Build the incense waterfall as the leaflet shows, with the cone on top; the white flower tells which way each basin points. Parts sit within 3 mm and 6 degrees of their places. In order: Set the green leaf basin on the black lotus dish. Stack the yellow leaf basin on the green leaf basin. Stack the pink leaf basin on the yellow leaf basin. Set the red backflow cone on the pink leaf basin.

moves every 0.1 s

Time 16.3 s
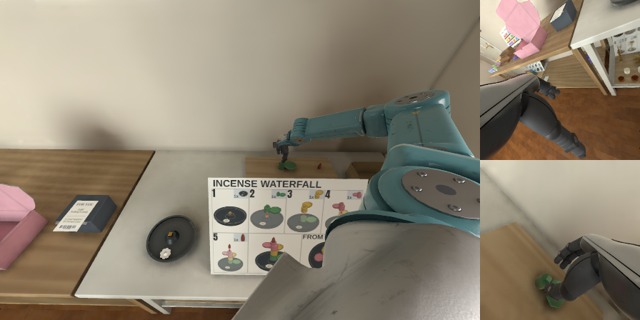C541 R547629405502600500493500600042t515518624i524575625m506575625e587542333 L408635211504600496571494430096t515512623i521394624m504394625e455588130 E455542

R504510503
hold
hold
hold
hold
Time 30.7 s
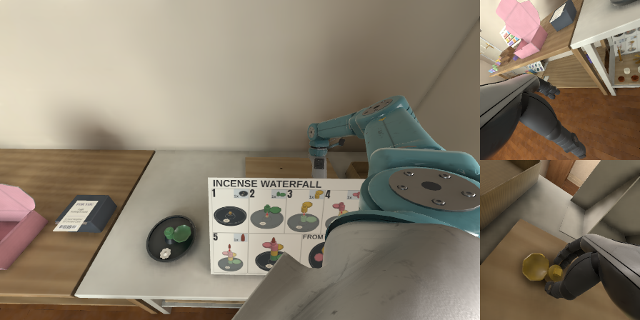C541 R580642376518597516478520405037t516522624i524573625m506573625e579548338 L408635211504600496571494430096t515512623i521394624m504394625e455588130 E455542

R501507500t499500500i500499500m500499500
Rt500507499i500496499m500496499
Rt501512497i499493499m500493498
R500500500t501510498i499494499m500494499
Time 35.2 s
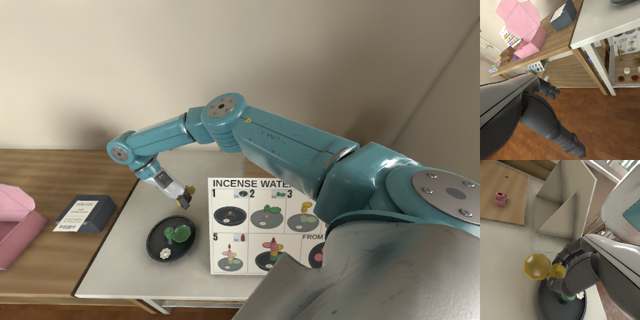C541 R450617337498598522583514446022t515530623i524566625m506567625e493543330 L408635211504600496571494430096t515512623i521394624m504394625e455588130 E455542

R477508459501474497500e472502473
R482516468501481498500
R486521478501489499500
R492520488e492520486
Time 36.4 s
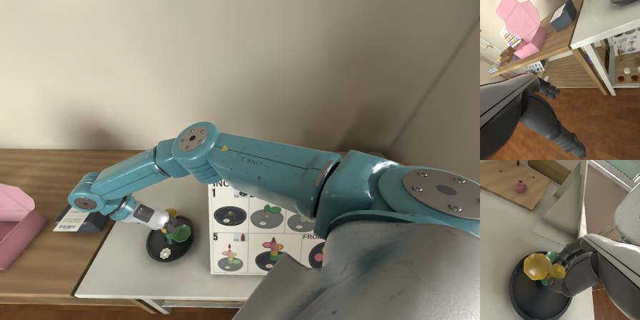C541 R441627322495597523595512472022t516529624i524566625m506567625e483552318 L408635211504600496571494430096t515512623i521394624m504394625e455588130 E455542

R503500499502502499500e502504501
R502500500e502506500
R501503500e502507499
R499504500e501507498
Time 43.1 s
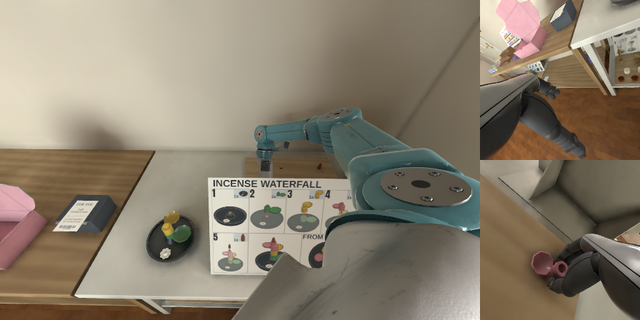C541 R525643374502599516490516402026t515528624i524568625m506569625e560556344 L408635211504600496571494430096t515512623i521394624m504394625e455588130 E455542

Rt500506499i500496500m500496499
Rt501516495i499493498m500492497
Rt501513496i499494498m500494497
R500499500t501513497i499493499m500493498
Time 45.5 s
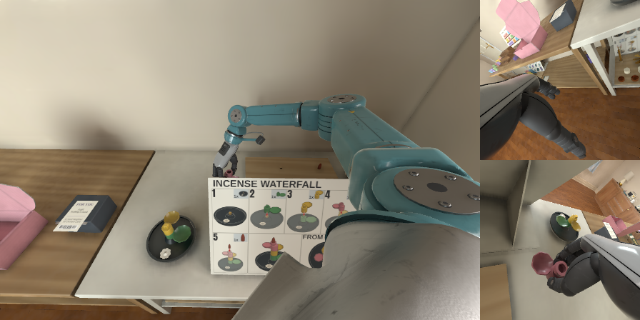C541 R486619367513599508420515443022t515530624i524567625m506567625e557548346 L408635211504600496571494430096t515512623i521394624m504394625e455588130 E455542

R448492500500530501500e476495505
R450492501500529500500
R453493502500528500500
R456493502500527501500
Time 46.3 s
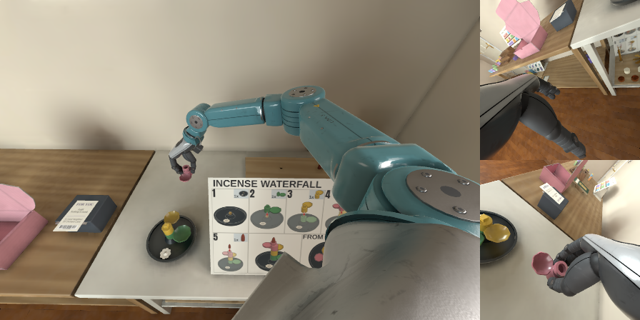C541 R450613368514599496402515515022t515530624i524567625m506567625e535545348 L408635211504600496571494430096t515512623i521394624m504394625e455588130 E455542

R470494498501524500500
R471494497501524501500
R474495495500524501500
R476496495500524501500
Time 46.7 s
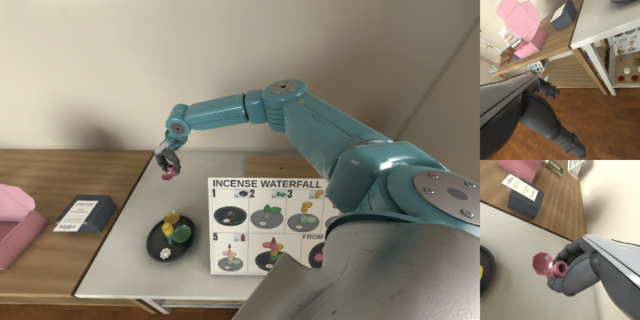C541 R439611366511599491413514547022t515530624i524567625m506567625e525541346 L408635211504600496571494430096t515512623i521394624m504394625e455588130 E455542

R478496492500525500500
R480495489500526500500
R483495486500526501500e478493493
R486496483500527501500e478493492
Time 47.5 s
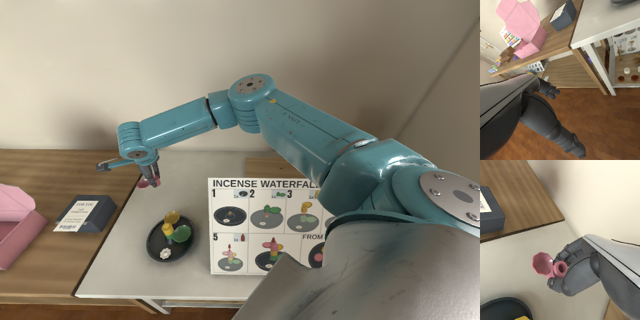C541 R429609350502599487470513595022t515530624i524567625m506567625e507537340 L408635211504600496571494430096t515512623i521394624m504394625e455588130 E455542

R510503460500528501500
R515506457500527500500
R519509455500525499500e487504492
R521513457499522499500e489506493
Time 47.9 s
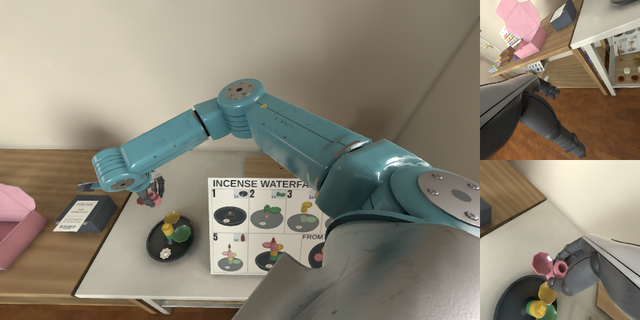C541 R435611332496599488506512599022t515530624i524567625m506567625e502539337 L408635211504600496571494430096t515512623i521394624m504394625e455588130 E455542

R519517463499515500500e491509494
R515519471499508500500
R510519482500504499500t501522492i498489497
R506516491
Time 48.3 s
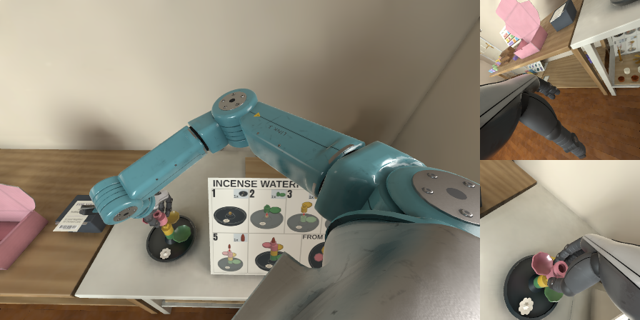C541 R441619322495599488518512598022t515530624i524567625m506567625e499543335 L408635211504600496571494430096t515512623i521394624m504394625e455588130 E455542

R502510497
hold
R500500500
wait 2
R500500500
hold
R501501500500501499500
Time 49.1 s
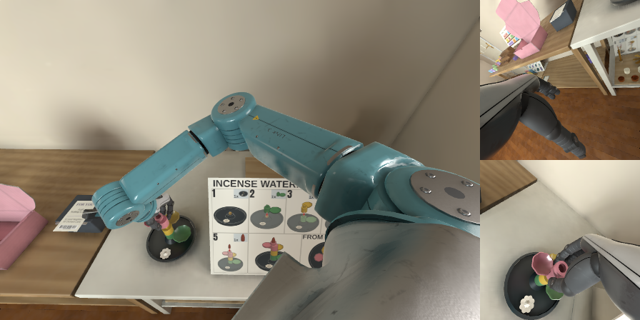C541 R441621321495599488518513598022t515530624i524567625m506568625e499545335 L408635211504600496571494430096t515512623i521394624m504394625e455588130 E455542

R502501501500503499500
R502502501500503499500
R501502500
R500503500
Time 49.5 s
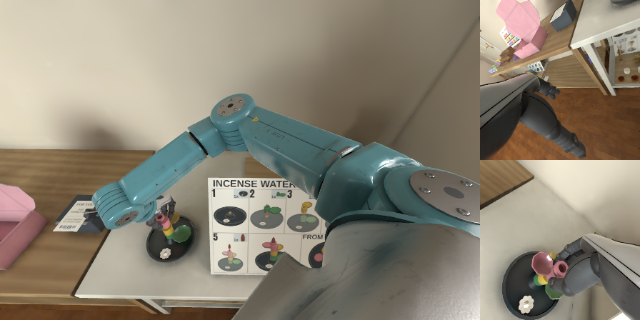C541 R442621322496599488521512597022t515530624i524567625m506568625e498545334 L408635211504600496571494430096t515512623i521394624m504394625e455588130 E455542

R500505500
R500506500
R500506500
R500505500
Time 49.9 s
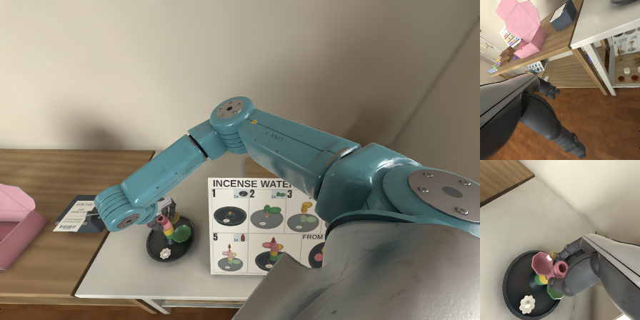C541 R442624322496599488521512597022t515530624i524567625m506568625e498547334 L408635211504600496571494430096t515512623i521394624m504394625e455588130 E455542

R500505500
hold
hold
Rt502516495i498491498m500492497
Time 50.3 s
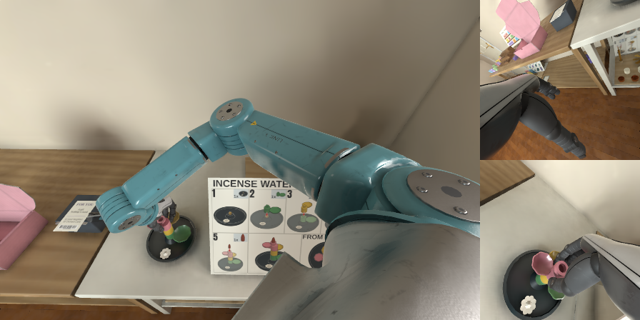C541 R442625322496599488521512597022t515530624i524567625m506568625e498547334 L408635211504600496571494430096t515512623i521394624m504394625e455588130 E455542

Rt501506498i499497499m500497499
Rt500499500i500501500m500501500
Rt500499500m500501500
Rt500498500i500502500m500502500
Rt500498500i500502500m500502500
Rt500497500i500504500m500504500
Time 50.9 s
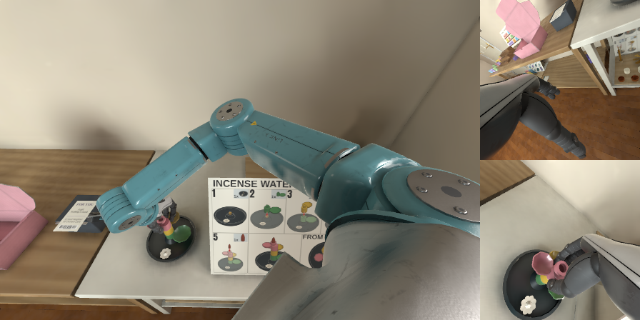C541 R442625322496599488521512597028t515527624i524570625m506571626e498548334 L408635211504600496571494430096t515512623i521394624m504394625e455588130 E455542

Rm500503500
Rt500497500i500501500m500501500
Rt500497501
R500499500t500495501i500502500m500501500
R500491500t501494501i500503500m500503500
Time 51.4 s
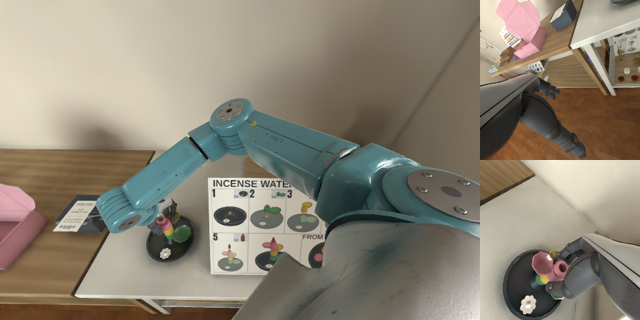C541 R442625322496599488521512597036t514522624i524573625m506573626e498548334 L408635211504600496571494430096t515512623i521394624m504394625e455588130 E455542

R500481500i500503500
R500469500e504480505
R501461505499501500500e506476506
R506466523498507500500e515480511
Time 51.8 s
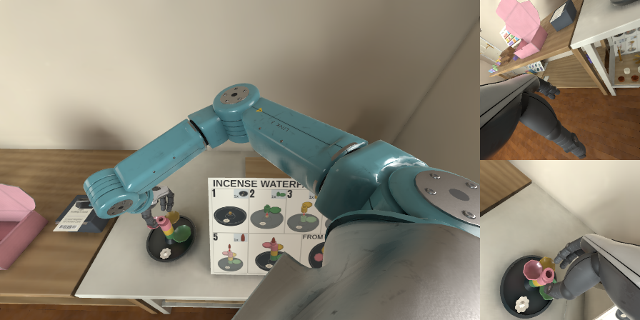C541 R442611323496599488522513597042t515519625i524575625m506575626e500541336 L408635211504600496571494430096t515512623i521394624m504394625e455588130 E455542

R513476542496514501500t500505500i500497500m501497500e524487515
R522488553495519501500t500505499i500498500m500498499e533494518
R528495554495522501500t500512498i499495499m500494498e533499516
R535501551496522501500t500501500i500499500m500499500e536502515
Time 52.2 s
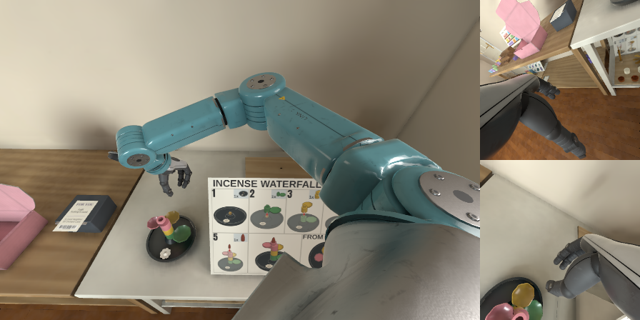C541 R451607344490598483548520586030t515526624i523571625m506571624e512537342 L408635211504600496571494430096t515512623i521394624m504394625e455588130 E455542

R539503548497520501500t500506499i500497500m500497500e537502513
R543505544498518501500t500496501i500499501m500500501e541502512
R545505542498516501500i500499500m500499500e540502509
R547506539499513501500e541502507
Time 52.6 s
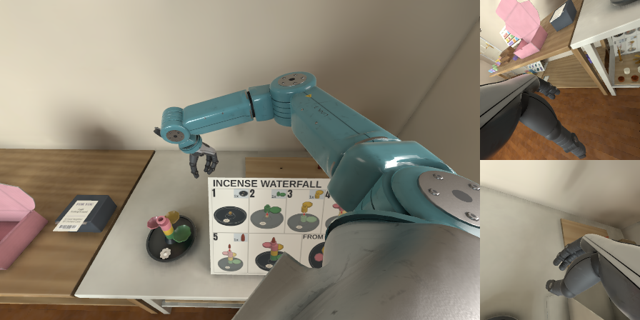C541 R469608362484597483567524570031t515524624i524570625m506571625e528538347 L408635211504600496571494430096t515512623i521394624m504394625e455588130 E455542

R548506537499511501500e542501504
R550507534499508501500e543502502
R551506533499505501500e543501500
R553506531e541501498
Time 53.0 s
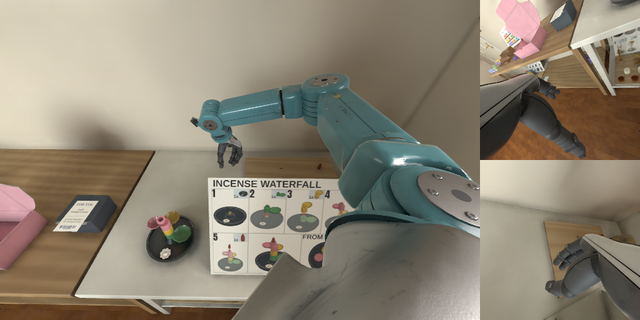C541 R490611377480596483573526563032t515523625i524570625m506571625e546539348 L408635211504600496571494430096t515512623i521394624m504394625e455587130 E455542

R553506529e541501495
R554506527501500500500e539501493
R556507525501501499500e537501491
R556507523502501498500
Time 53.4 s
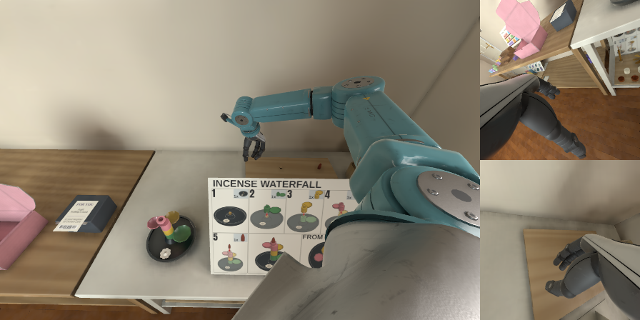C541 R513614388481597484574525562032t515523625i524570625m506571625e562539346 L408635211504600496571494430096t515512623i521394624m504394625e455588130 E455542

R556507522502500498500
R557507520502500498500
R558506519502500497500
R558506517503500496500
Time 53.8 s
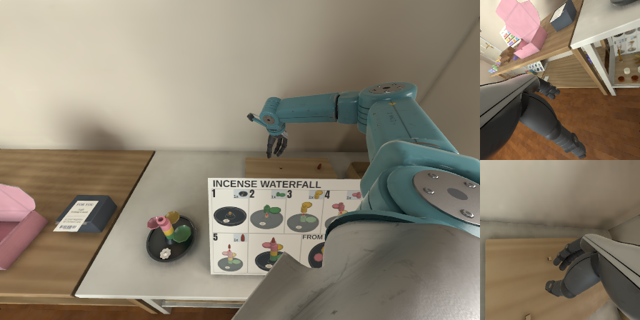C541 R537617396484598486575521563032t515523625i524570625m506571625e575540340 L408635211504600496571494430096t515512623i521394624m504394625e455588130 E455542

R557507516504500496500
R558508514504500496500
R559508512504500496500
R559508510504500495500
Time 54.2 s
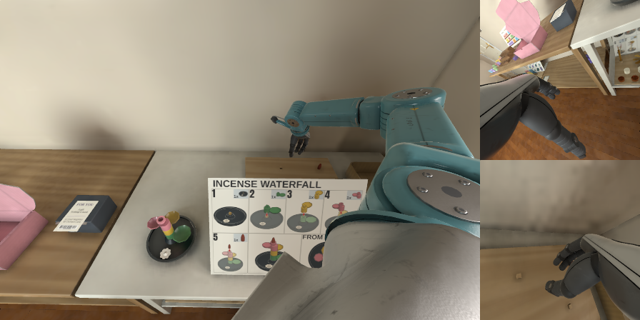C541 R561620402490599491576513564032t515523625i524570625m506571625e585541335 L408635211504600496571494430096t515512623i521394624m504394625e455588130 E455542

R558509509505500495500
R556510507505500495500
R552512505504500495500
R544514503504500495500
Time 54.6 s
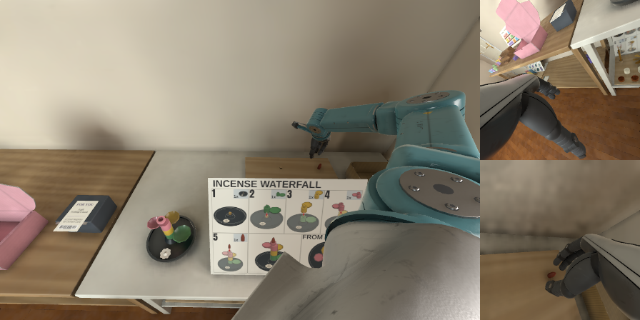C541 R584625405497600497576504565032t515523625i524570625m506571625e591541330 L408635211504600496571494430096t515512623i521394624m504394625e455588130 E455542

R534515502503500496500
R523516501502500498500
R512515501
R505510500
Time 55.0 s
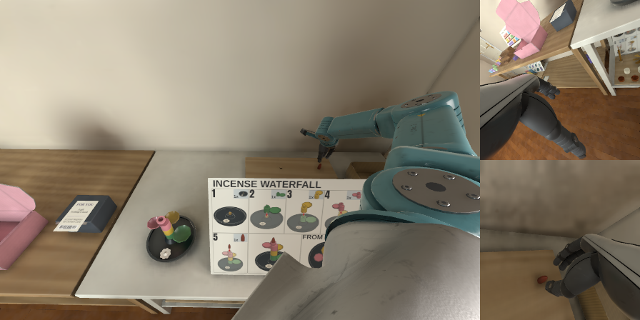C541 R593631405499600499576501565032t515523625i524570625m506571625e591542330 L408635211504600496571494430096t515512623i521394624m504394625e455588130 E455542

hold
hold
hold
R500509500
R500517500500500499500t500502500i500499500m500498500
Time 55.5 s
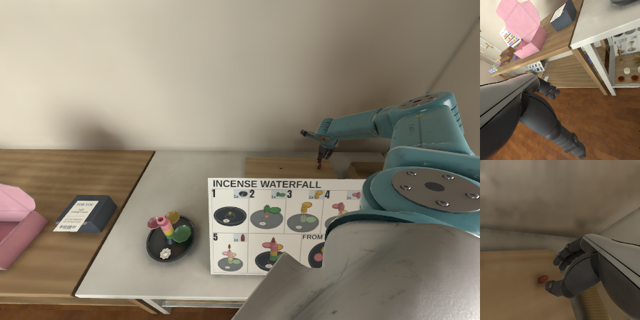C541 R593633406499600500576501565032t515523625i524570625m506571625e590543331 L408635211504600496571494430096t515512623i521394624m504394625e455588131 E455542

R500522500t500505499m500499500
R500522501501500499500t500503500i500498500m500498500
R500518501i500499500m500499500
R500514500t500504499i500498499m500498499
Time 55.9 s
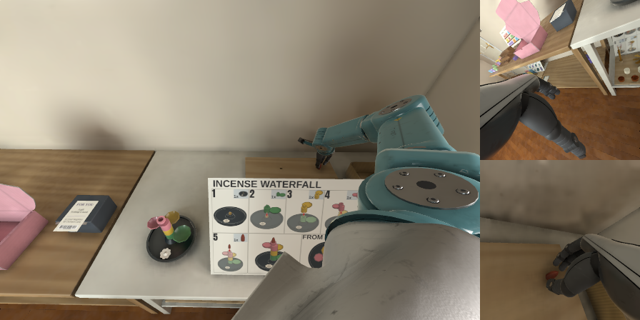C541 R593641406501600500576499565027t515526624i524569625m506569625e585546334 L408635211504600496571494430096t515512623i521394624m504394625e455588130 E455542

Rt499500500i500499500m500499500
R500503500t500503499i500499500m500499500
Rt500506499i500497500m500497500
R500500500t500503500i500497500m500496500
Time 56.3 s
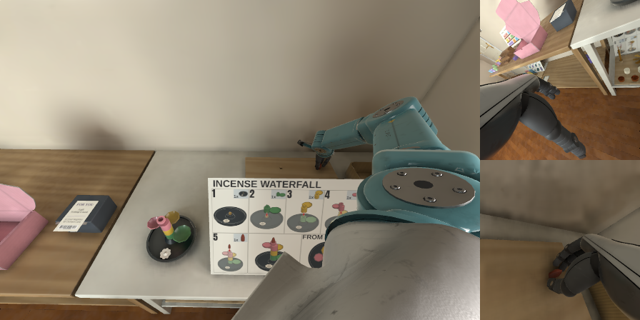C541 R593643406501600500576499565022t515530624i524567625m506567625e584547335 L408635211504600496571494430096t515512623i521394624m504394625e455588130 E455542

Rt500502501i500496501
Rt500501501i500497501m500496501
Rt500502500i500496500m500496500
Rt500504500i500493499m500496500
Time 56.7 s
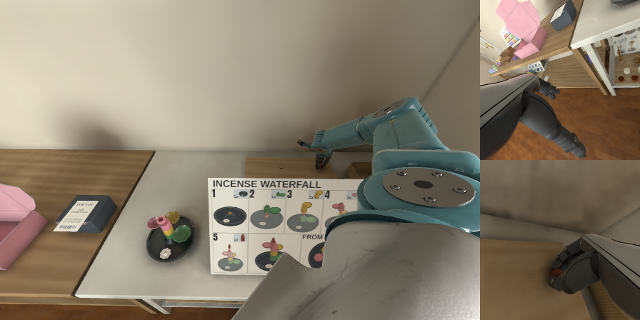C541 R593643406501600500576499565015t515532624i524563626m506562625e584547335 L408635211504600496571494430096t515512623i521394624m504394625e455588130 E455542

Rt500504500m500495500
Ri500495500m500495500
Ri500496500m500495500
Rt500502499i500500499m500500499
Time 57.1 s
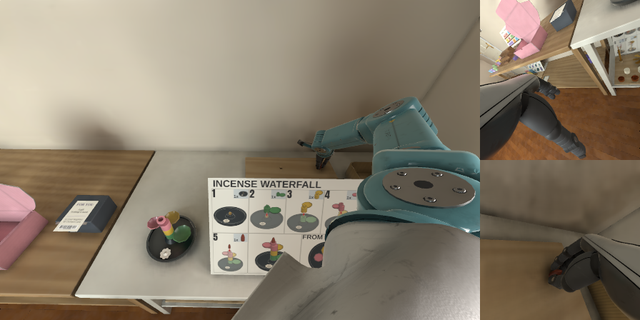C541 R593643406501600500576499565008t515534625i524557626m506558626e584547335 L408635211504600496571494430096t515512623i521394624m504394625e455588130 E455542

Rt500507498i499499499m500499499
Rt501511497i499498499m500497498
Rt501510497i499496499
R500497500i499495498m500494497
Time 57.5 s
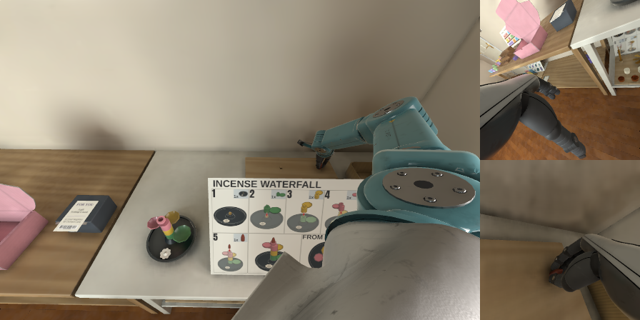C541 R593643406501600500576499565006t516537624i524558625m506559625e584547335 L408635211504600496571494430096t515512623i521394624m504394625e455588130 E455542

R500491500i499494498
R500483500
R500476500t500509497i499495499m500495498
R500475500
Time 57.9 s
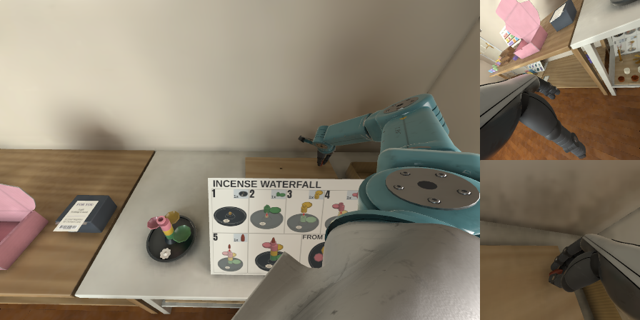C541 R593637406501600500576499565006t516537624i524557625m507558625e587544333 L408635211504600496571494430096t515512623i521394624m504394625e455588130 E455542

R500479500
R500487500
R500494500
hold
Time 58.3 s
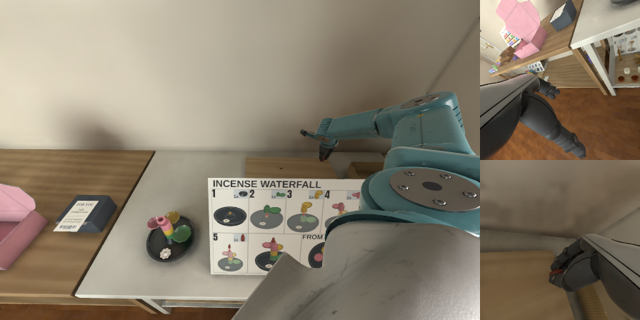C541 R593631406501600500576499565006t516537624i523557625m507558625e591542330 L408635211504600496571494430096t515512623i521394624m504394625e455588130 E455542

hold
hold
R492493497
R482487493
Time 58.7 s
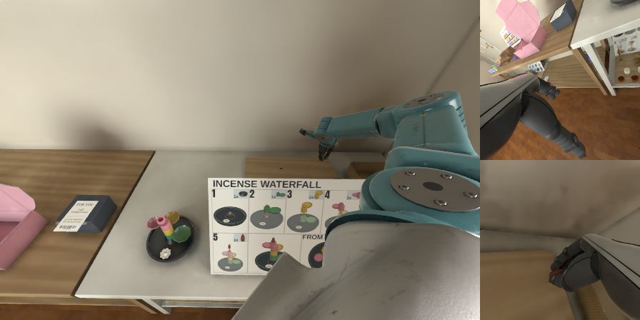C541 R591629405501600500576499565006t516537624i523557625m507558625e591542330 L408635211504600496571494430096t515512623i521394624m504394625e455588130 E455542

R468487487
R458492483
R450497482
R446499482
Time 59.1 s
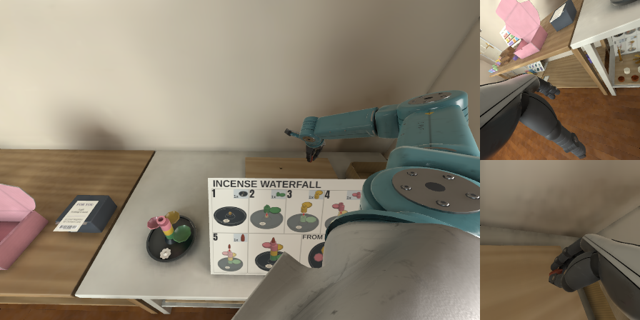C541 R573626398501600501576499565006t516537624i523557625m507558625e592541330 L408635211504600496571494430096t515512623i521394624m504394625e455588130 E455542

R444501483
R444501484
R444502485
R444501486e470504519
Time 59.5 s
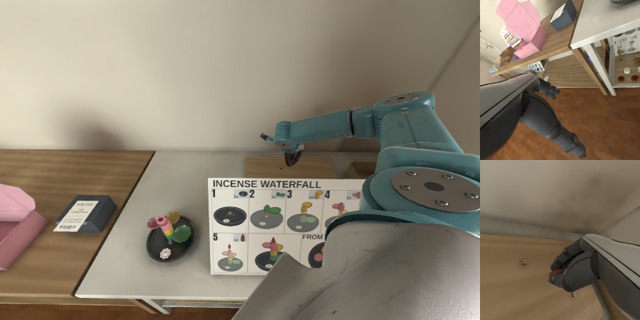C541 R550626391501600501576499565006t516537624i523557625m507558625e584544335 L408635211504600496571494430096t515512623i521394624m504394625e455588130 E455542

R443501487
R443498488
R443498488
R443496489
